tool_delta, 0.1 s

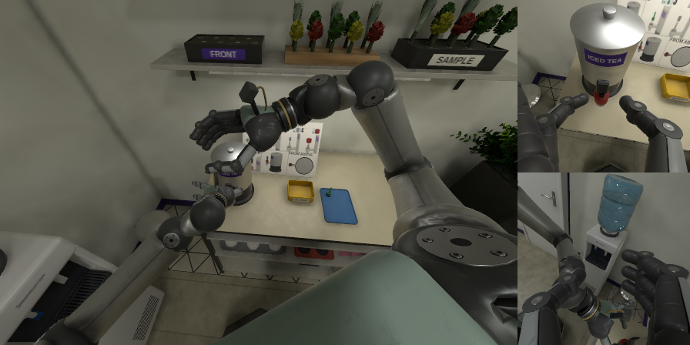R -98 234 271, -90 35 -26, -37 -30 88, 46, tips 0 -33 145, 23 31 146, 0 31 146, -23 31 146. L -117 504 393, -2 61 79, 100 0 2, 40, tips 0 30 145, 23 -101 130, 0 -27 147, -23 -101 130. Base. Head -25 47. Camera 784, 0 73 68, 100 0 0

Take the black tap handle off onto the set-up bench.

R500500500500500500501t500500500i500500500m500500500r500500500 L493499528500500500501t500500500i500498499m500500500r500498499 B500500500
